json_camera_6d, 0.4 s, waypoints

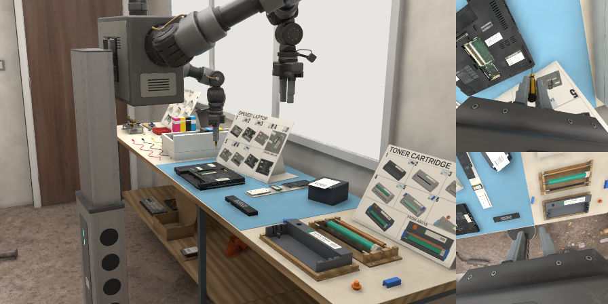R 194 -176 1616, 0 97 24, 48 21 -85, 30. L -58 -67 2373, 0 97 24, 22 -24 95, 14. Base. Camera 1457, 0 -97 -24
{"right": {"position": [0.194, -0.176, 1.616], "rotation": [0.879, -0.114, 0.464, 0.478, 0.210, -0.853], "gripper": 0.030}, "left": {"position": [-0.058, -0.067, 2.373], "rotation": [-0.975, -0.053, 0.213, 0.220, -0.237, 0.946], "gripper": 0.014}, "base": [0.000, 0.000, 0.000]}

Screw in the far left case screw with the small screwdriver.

{"right": {"position": [0.195, -0.176, 1.617], "rotation": [0.879, -0.114, 0.464, 0.478, 0.210, -0.853], "gripper": 0.030}, "left": {"position": [-0.059, -0.063, 2.372], "rotation": [-0.364, -0.226, 0.903, 0.931, -0.087, 0.354], "gripper": 0.000}, "base": [0.000, 0.000, 0.000]}
